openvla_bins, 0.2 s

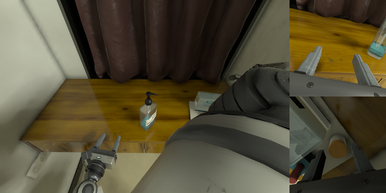R 511 40 684, 0 71 71, 58 -58 58, 51. L -154 186 555, 17 -57 81, 98 12 -12, 62. Base. Head -48 45. Camera 1337, 0 -71 -71

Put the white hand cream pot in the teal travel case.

128 135 135 128 128 128 119 128 128 128 128 128 128 144 128 128 128 128 128
